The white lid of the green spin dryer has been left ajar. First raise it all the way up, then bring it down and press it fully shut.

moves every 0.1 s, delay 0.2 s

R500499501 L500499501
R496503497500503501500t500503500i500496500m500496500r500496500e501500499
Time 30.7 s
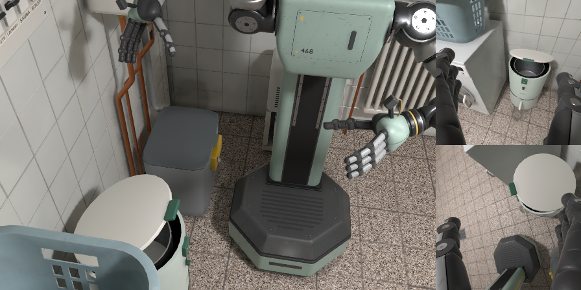C545 R458666492505575434414536535126t500425645i523574647m500574647r477574647e516579519 L572680422405528484487511599126t500576645i523426647m500426647r477426647e688706464

R491509491500506502500t500507500i500493500m500493500r500493500e501501495
R483516483500511503500t500510500i500490500m500490500r500490500e500506482
R473524474500516506500t500511500i500490500m500490500r500490500e499513466
R467530467500520509500t500509500i500489500m500489500r500489500e500518456
R465533464499521512500t500508500i500489500m500489500r500489500
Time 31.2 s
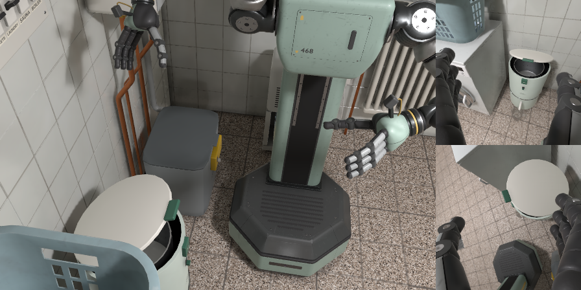C545 R450673484491575435418532548112t500434646i523563647m500563647r477563647e516581512 L572680422405528484487511599126t500576645i523426647m500426647r477426647e688706464

R465535467497521515500t500506499i500489499m500489499r500489499
R466537470496522518500t500506499i500489499m500489499r500489499 L501499502
R471536474494519521500t500506500i500489500m500489500r500489500 L501499502
R478532477492512524500t500508499i500489500m500489500r500489500
R486530480491504526500t500509499i500488500m500488500r500488500
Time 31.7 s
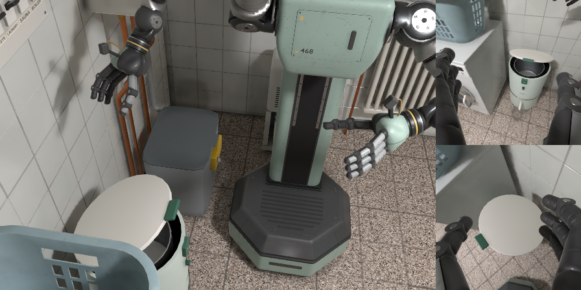C545 R431692467449563442435516574086t500443645i523547646m500547646r477547646e518599483 L572680422405528484487511599126t500576645i523426647m500426647r477426647e688706464

R494528483492496527500t500510500i500488500m500488500r500488500e492556462
R497524490494492526500t500510500i500494500m500494500r500494500e485559467
R496518498496491522500t500510500i500495500m500495500r500495500e491573468
R495514503498491520500t500510500i500496500m500496500r500496500
R495512504500490517500t500510500
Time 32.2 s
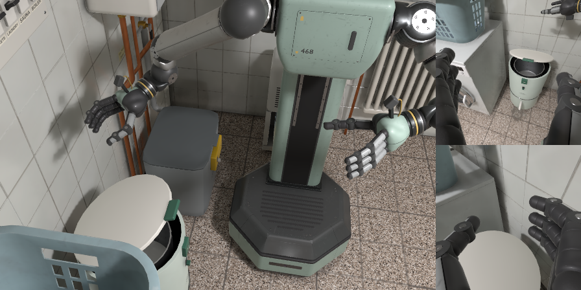C545 R426705459432528432428494570062t500455645i523535646m500535646r477535646e515632462 L572680422405528484487511599126t500576645i523426647m500426647r477426647e688706464

R496511504501488513500t500502500i500499500m500499500r500499500e505567489
R497511503503486509500t500509499i500494499m500494499r500494499e504558496
R497511503504485507500t500502500i500499500m500499500r500499500e500557501
R498510502507484504500t500505500
R500509499510483500500t500508499i500497500m500497500r500497500
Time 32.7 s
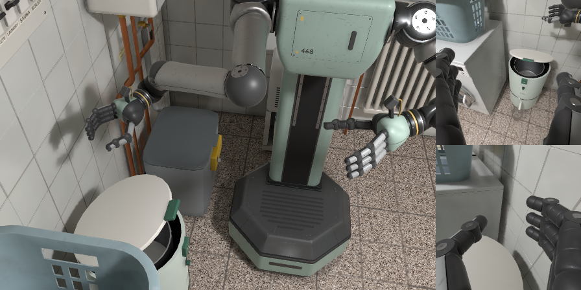C545 R424712459445517418417476550046t500465645i523529646m500529646r477529646e519670457 L572680422405528484487511599126t500576645i523426647m500426647r477426647e688705464

R503507497514484497500t500502500i500501500m500501500r500501500
R505506496519486496500
R508505494522487495500
R513506492525491496500
R519509489528494497500
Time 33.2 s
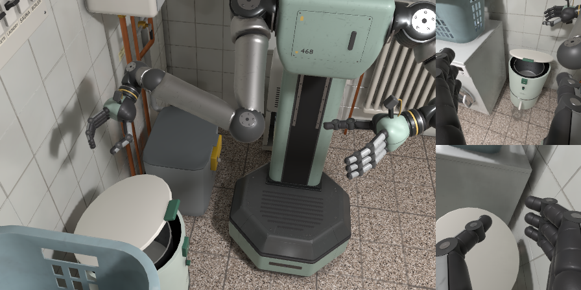C545 R428717456474550418405472512045t500468645i523530646m500530646r477530646e521713473 L572680422405528484487511599126t500576645i523426647m500426647r477426647e688706464

R527513486528498500500
R533517484527501502500
R540521482523503505500
R544523481520504507500
R548526481516504510500
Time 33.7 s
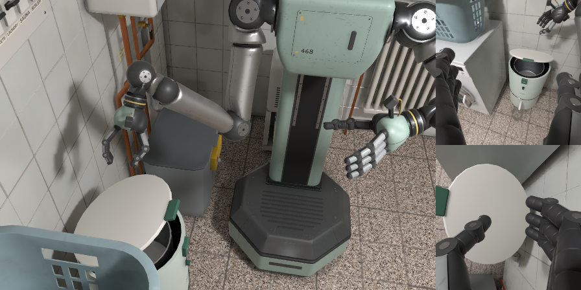C545 R445728449472584453406467497045t500468645i523530646m500531646r477531646e513742510 L572680422405528484487511599126t500576645i523426647m500426647r477426647e688706464

R549529481512503512500
R548531483509502512500e453490535
R545532485506502513500e452483518
R538530489503501512500
R531525492500499510500
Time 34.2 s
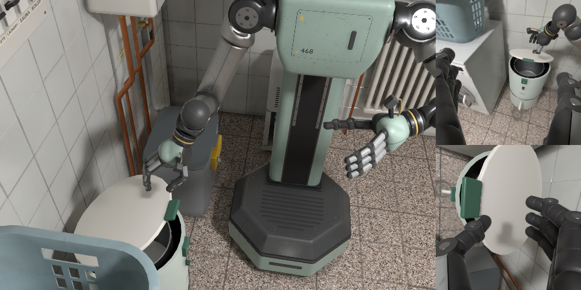C545 R468744442452583473415448494045t500468645i523531646m500531646r477531646e487740535 L572680422405528484487511599126t500576645i523426647m500426647r477426647e688706464

R523518494499499507500
R516511495498499504500
R508504497
R503500499499499500500
hold
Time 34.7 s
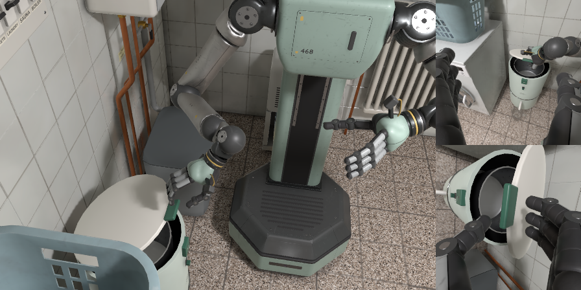C545 R479753440442576473422438494045t500468645i523531646m500531646r477531646e475733534 L572680422405528484487511599126t500576645i523426647m500426647r477426647e688706464

hold
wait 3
R501498501
hold
hold
hold
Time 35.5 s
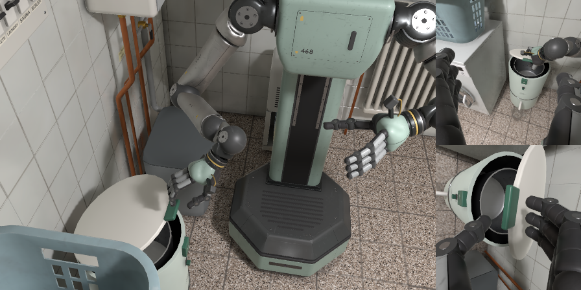C545 R479753440442577472422438494045t500468645i523531646m500531646r477531646e476733534 L572680422405528484487511599126t500576645i523426647m500426647r477426647e688706464

R496503500t500503500i500497500m500497500r500497500
R492507499t500504500i500496500m500496500r500496500
R489509499t500505500i500496500m500496500r500496500
R488509498t500506500i500495500m500495500r500495500
R487510498i500496500m500496500r500496500
R489509497t500505500i500495500m500495500r500495500
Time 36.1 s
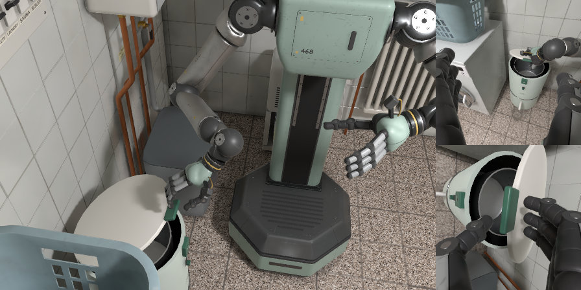C545 R475756439442577473422438494038t500471645i523527646m500527646r477527646e474732535 L572680422405528484487511599126t500576645i523426647m500426647r477426647e688706464

R491506498t500504500i500496500m500496500r500496500
R494503499t500504500i500496500m500496500r500496500
R496500500t500504500i500496500m500496500r500496500
R498498501500500499500t500504500i500496500m500496500r500496500
R497493501499500497500t500499500i500496500m500496500r500496500
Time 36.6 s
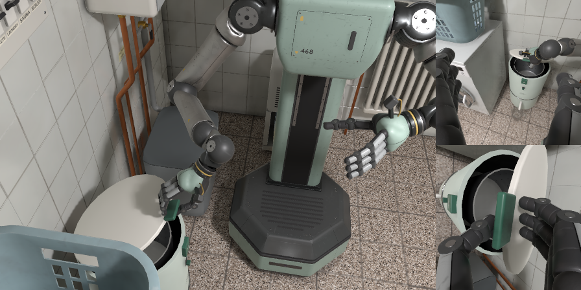C545 R470760437442576472422438494025t500478645i523520646m500520646r477520646e473732536 L572680422405528484487511599126t500576645i523426647m500426647r477426647e688706464

R493486502499500496500i500496500m500496500r500496500
R488477504498501496500i500496500m500496500r500496500
R484470505496502497500i500496500m500496500r500496500
R478464505495503497500t500501499i500496500m500496500r500496500
R473460506495503497500i500496500m500496500r500496500
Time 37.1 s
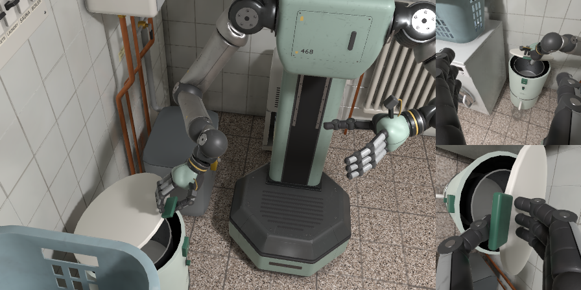C545 R466753438446579471418443496023t500474645i523515646m500515646r477515646e480736538 L572680422405528484487511599126t500576645i523426647m500426647r477426647e688706464

R469461507495503497500t500501499i500496500m500496500r500496500
R466462507495504497500t500501499i500496500m500496500r500496500
R464464508495505497500t500501499i500496500m500496500r500496500
R462467508496505497500t500501500i500496500m500496500r500496500
R460470509496505497500t500501500i500496500m500496500r500496500
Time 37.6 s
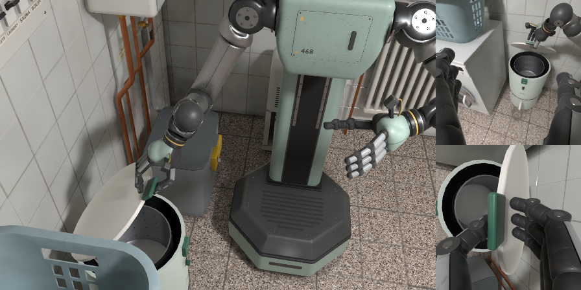C545 R451733441449580467415448506022t500471645i523510646m500510646r477510646e489740530 L572680422405528484487511599126t500576645i523426647m500426647r477426647e688706464

R459472509496505497500t500501500i500498500m500498500r500498500e500492471
R458475509497505497500t500505499
R456477510497505497500t500509498i500499499m500499499r500499499
R453480510497506497500t500512497i500497498m500497498r500497498
R452483510497506497500
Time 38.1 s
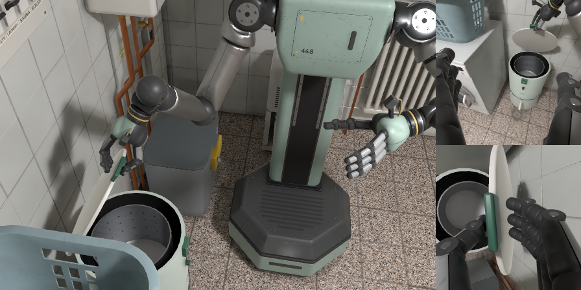C545 R429718445452581466412455517021t500468645i523506646m500506646r477506646e489736515 L572680422405528484487511599126t500576645i523426647m500426647r477426647e688706464

R453487511497505497500i500498499m500498499r500498499
R453489511498505497500t500503500i500500501m500500501r500500501
R456492510499506497500
R460495509499505497500t500501500
R466498508499504498500
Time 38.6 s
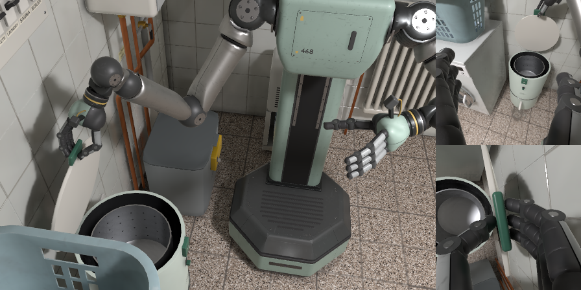C545 R402711449455583467411463528012t500476644i523505646m500505646r477505646e478725507 L572680422405528484487511599126t500576645i523426647m500426647r477426647e688706464

R473500507499503498500
R481501505500502499500t500503500i500499499m500499499r500499499
R487500503500501499500t500505499i500497499m500497499r500497499
R494500502t500506499r500496499
Rt500507499m500496499
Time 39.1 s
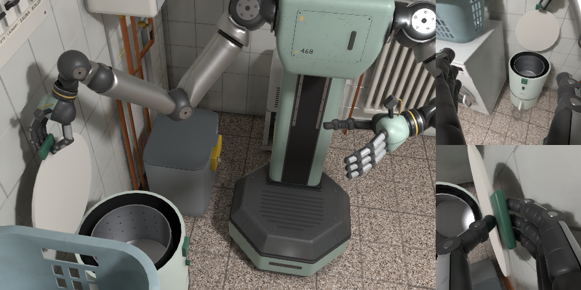C545 R388710452457585469411468533012t500475644i523505646m500505646r477505646e471719505 L572680422405528484487511599126t500576645i523426647m500426647r477426647e688706464

Rt500508498i500496498r500495498
Rm500496498
R502500500
R509499499500500502500
R519499497500499503500
R534500494501497504500
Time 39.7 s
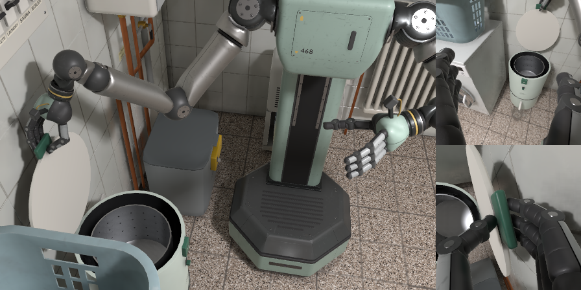C545 R389710452457584468412467533011t500476644i523505646m500505646r477505646e472719506 L572680422405528484487511599126t500576645i523426647m500426647r477426647e688706464

R545502492501495505500
R552505490502495505500
R553508489502495505500
R553512489502494505500e522521515
R552516489503494505500m500495499r500494498
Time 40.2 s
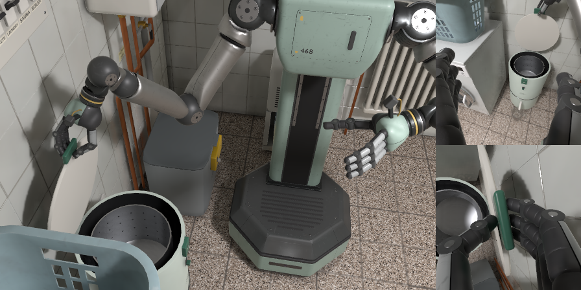C545 R411712448452581467413458525010t500477644i523505646m500505646r477505646e481730511 L572680422405528484487511599126t500576645i523426647m500426647r477426647e688706464

R551520489503494504500i500495499
R549522489503494504500
R548526490504495504500i500496499m500496498r500495498
R546528491504495505500t500505499i500498499m500497499r500496498
R544530491504495505500t500502500i500499500m500499500r500499500
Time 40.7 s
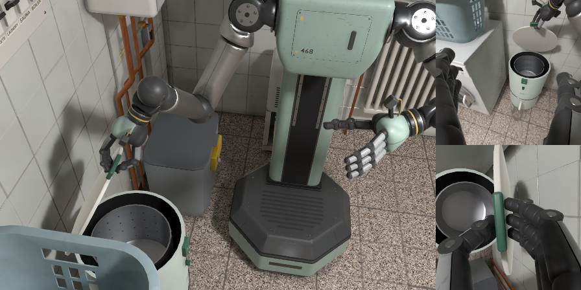C545 R438723443448579467415450514008t500477644i523503646m500503646r477503646e487738525 L572680422405528484487511599126t500576645i523426647m500426647r477426647e688706464

R542532492504495504500t500501500i500501500m500501500r500501500
R540534493504495503500t500500499i500501500
R538536494504496503500t500502499i500499500m500499500r500499500
R536539496505497503500t500501499i500499499m500499499r500499499
R534541496506496502500t500500499i500500499m500500499r500500499
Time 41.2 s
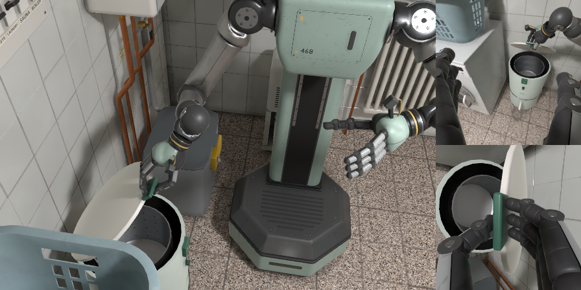C545 R460742439444577469419442503012t500476644i523505646m500505647r477505647e479735537 L572680422405528484487511599126t500576645i523426647m500426647r477426647e688706464

R532543497506495498500t500496500i500504499m500504499r500504499
R530543497507495495500t500498500m500503499r500503499
R528545498508496493500t500495500i500507499m500506499r500506499
R525545498508497493500t500497500i500508499m500507499r500507499
R521547499508497494500t500494501i500511501m500514500r500514500
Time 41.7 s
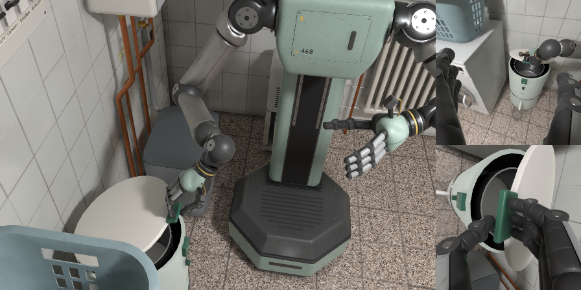C545 R477765437448582475417445489019t500473644i523510646m500510646r477510646e479736536 L572680422405528484487511599126t500576645i523426647m500426647r477426647e688706464

R517546499508497494500i500510501m500516500r500516500
R512541500507498494500t500493501i500511502m500517500r500515501
R509537500507499495500t500491500i500513500m500511500
R505530500506500496500t500491500i500514500m500506501r500506501
R503524501504500497500t500494500i500512500
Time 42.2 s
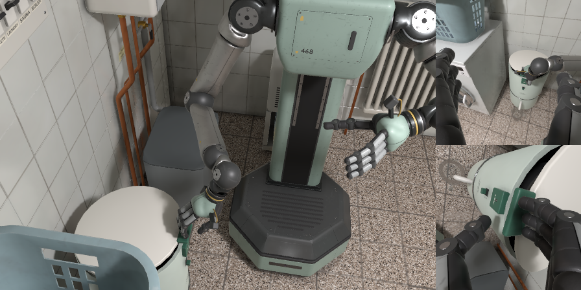C545 R485789437458590486413456478046t500465645i523525647m500529646r477528646e488740533 L572680422405528484487511599126t500576645i523426647m500426647r477426647e688706464

R501518501502500499500t500498500i500508500
R500512501501500501500t500501500i500501500
R500507501t500502500i500497500m500499500
Rt500503500i500495500r500498500
Rt500503500m500496500r500497500
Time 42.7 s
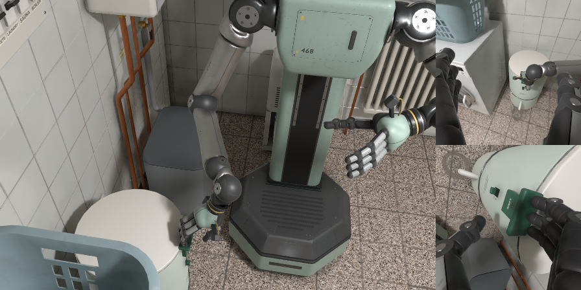C545 R487797437458590490413457477056t500461645i523535647m500534646r477534647e489740530 L572679423405528484487511599126t500576645i523426647m500426647r477426647e688706464

Rt500503500i500495500m500496500r500496500
Rt500503500i500495500m500495500
Rt500504500i500494500r500496500
Rt500504500i500494500r500495500
R499505501t500499500i500498500m500499501r500500501
R499499501501499498500t500494500i500502500m500504501r500504500
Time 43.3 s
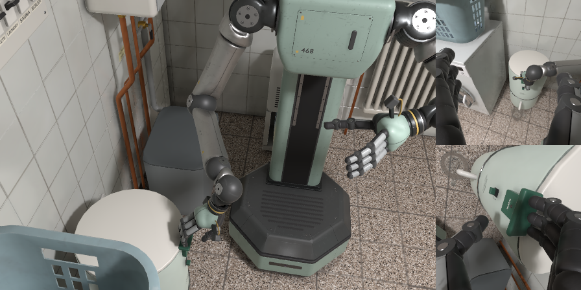C545 R487797437458590489413456477050t500465645i523534647m500533646r477533646e489740530 L572680422405528484487511599126t500576645i523426647m500426647r477426647e688706464

R500491502t500490500i500508500m500509501r500510500
R502476502501500497500t500488500i500513500m500514500r500514500
R507463502500500497500t500487500i500514500m500514500r500514500e517506499
R513458503500500498500t500490500i500511500m500510499r500510500e518506497
R516458505500500499500e517505494
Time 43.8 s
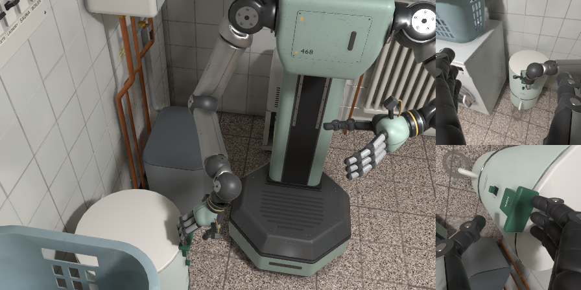C545 R487790437460591490412459477068t500457645i523542647m500542647r477542647e493742531 L572680422405528484487511599126t500576645i523426647m500426647r477426647e688706464

R519462505501500498500e516504492
R521466505e514503491
R519474505500500499500
R515483504
R508491502
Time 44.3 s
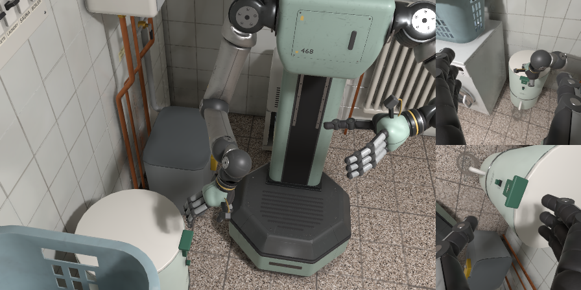C545 R497770439463592490411462476083t500449645i523550647m500549646r477550647e501744529 L572680422405528484487511599126t500576645i523426647m500426647r477426647e688706464

hold
hold
hold
hold
hold
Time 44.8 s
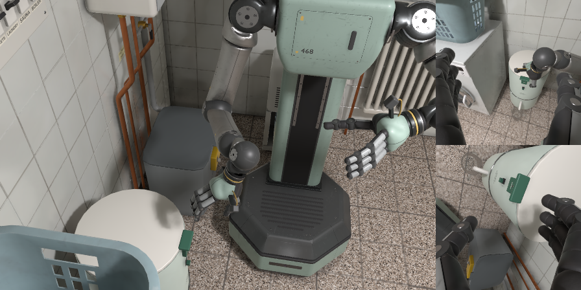C545 R500767440463593490411462476083t500449645i523550647m500550646r477550647e502744528 L572680422405528484487511599126t500576645i523426647m500426647r477426647e688706464

hold
hold
hold
hold
hold
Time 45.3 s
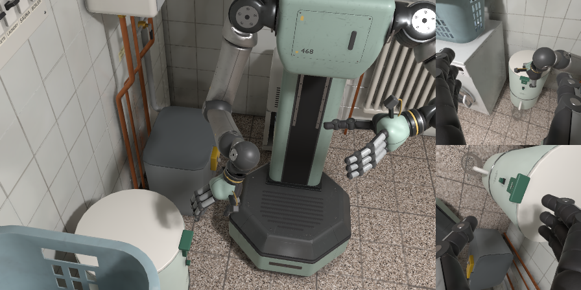C545 R500767440463593490411462476083t500449645i523550647m500550646r477550647e502744528 L572680422405528484487511599126t500576645i523426647m500426647r477426647e688706464

hold
hold
hold
hold
hold
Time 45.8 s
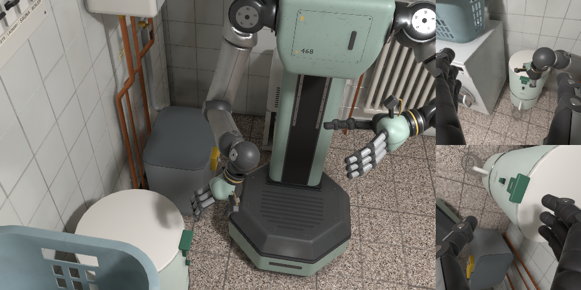C545 R500767440463593490411462476083t500449645i523550647m500550646r477550647e502744528 L572680422405528484487511599126t500576645i523426647m500426647r477426647e688706464

done
